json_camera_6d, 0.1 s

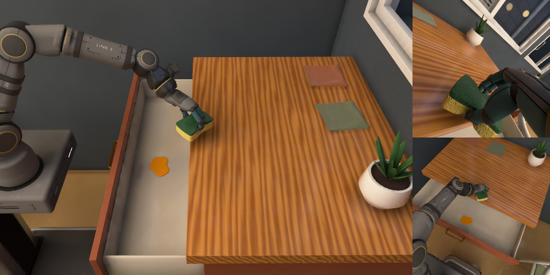R -32 -42 1017, 27 72 64, 70 31 -65, 37, tips 12 13 105, 18 63 106, 4 63 106. Camera 916, 0 -71 -71
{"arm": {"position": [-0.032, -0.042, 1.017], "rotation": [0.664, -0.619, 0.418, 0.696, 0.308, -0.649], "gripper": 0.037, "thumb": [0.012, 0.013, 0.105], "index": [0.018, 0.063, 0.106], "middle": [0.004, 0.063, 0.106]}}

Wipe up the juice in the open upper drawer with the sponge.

{"arm": {"position": [-0.094, -0.050, 1.032], "rotation": [0.778, -0.527, 0.343, 0.576, 0.380, -0.723], "gripper": 0.023, "thumb": [0.012, 0.020, 0.105], "index": [0.018, 0.059, 0.106], "middle": [0.004, 0.060, 0.105]}}
